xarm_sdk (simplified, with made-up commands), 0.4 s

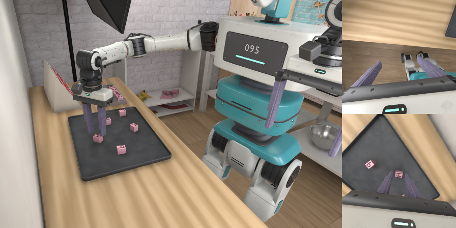R 513 -332 52, -1 0 -100, 48 -88 0, 42. L 290 241 255, 0 0 -100, 4 -100 0, 128. Base. Camera 810 375 530, -60 -64 -48, -75 66 6
right.set_servo_cartesian([513.2, -332.1, 51.8, -179.8, 0.2, 28.7])
right.set_gripper_position(278)
left.set_servo_cartesian([290.0, 240.9, 254.6, -179.9, -0.1, 2.1])
left.set_gripper_position(850)
base.move(0.0, 0.0, 0.0)

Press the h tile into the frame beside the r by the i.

right.set_servo_cartesian([512.8, -332.1, 37.5, -179.7, 0.2, 28.5])
